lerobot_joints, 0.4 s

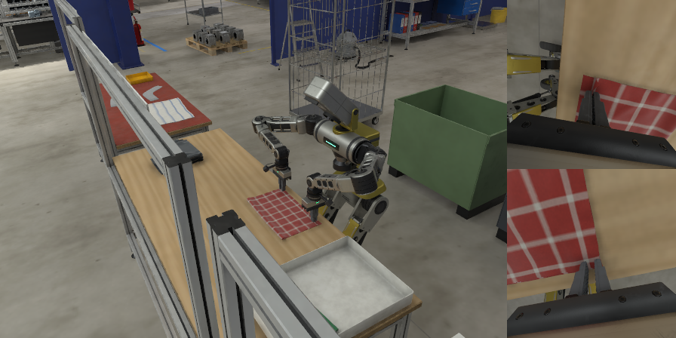R joints 83 51 -98 135 -103 84 86, 294 -158 818, 0 0 -100, -2 -100 0, 13. L joints 107 41 -123 131 -95 65 -4, 311 145 820, 1 0 -100, 100 -2 1, 2. Torso joints 336. Base. Camera 1201 1334 1977, -38 -77 -51, -88 48 -6
{"right_j1.pos": 83.3, "right_j2.pos": 50.9, "right_j3.pos": -98.2, "right_j4.pos": 135.2, "right_j5.pos": -102.5, "right_j6.pos": 83.7, "right_j7.pos": 86.3, "right_grip.pos": 12, "left_j1.pos": 107.3, "left_j2.pos": 41.1, "left_j3.pos": -123.0, "left_j4.pos": 131.4, "left_j5.pos": -94.6, "left_j6.pos": 65.5, "left_j7.pos": -3.7, "left_grip.pos": 2, "t1.pos": 336.1, "forward.pos": 0.0, "left.pos": 0.0, "turn_left.pos": 0.0}

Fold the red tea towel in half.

{"right_j1.pos": 85.8, "right_j2.pos": 51.1, "right_j3.pos": -95.5, "right_j4.pos": 135.0, "right_j5.pos": -98.0, "right_j6.pos": 85.7, "right_j7.pos": 85.3, "right_grip.pos": 26, "left_j1.pos": 108.9, "left_j2.pos": 41.8, "left_j3.pos": -121.7, "left_j4.pos": 131.9, "left_j5.pos": -92.1, "left_j6.pos": 66.8, "left_j7.pos": -4.6, "left_grip.pos": 0, "t1.pos": 336.1, "forward.pos": 0.0, "left.pos": 0.0, "turn_left.pos": 0.0}
